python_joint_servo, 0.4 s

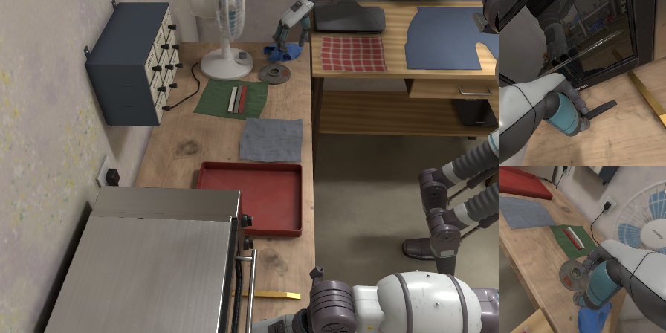R joints 85 79 -64 115 75 -51 11, 661 -380 934, 0 -1 -100, 89 45 0, 47, tips 21 24 153, 30 92 155, 6 92 155. L joints 39 68 -7 84 60 -55 12, 702 714 841, 1 0 -100, -97 -23 -1, 8, tips 21 -40 154, 30 -69 155, 6 -70 155. Torso joints 435. Base. Camera 677 1075 1855, 8 -67 -74, -100 -7 -4
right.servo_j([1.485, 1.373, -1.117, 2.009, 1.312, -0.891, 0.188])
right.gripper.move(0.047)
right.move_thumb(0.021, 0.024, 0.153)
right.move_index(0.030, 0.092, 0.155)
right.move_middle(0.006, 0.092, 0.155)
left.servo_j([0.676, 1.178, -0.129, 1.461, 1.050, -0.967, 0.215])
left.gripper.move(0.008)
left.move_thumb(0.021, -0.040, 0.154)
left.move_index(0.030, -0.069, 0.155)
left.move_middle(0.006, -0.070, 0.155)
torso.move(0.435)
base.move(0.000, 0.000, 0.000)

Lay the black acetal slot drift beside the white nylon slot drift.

right.servo_j([1.484, 1.374, -1.117, 2.010, 1.313, -0.890, 0.187])
left.servo_j([0.612, 1.228, -0.086, 1.528, 1.070, -0.977, 0.251])
left.gripper.move(0.000)
left.move_thumb(0.023, -0.060, 0.148)
left.move_index(0.029, -0.055, 0.150)
left.move_middle(0.006, -0.063, 0.152)
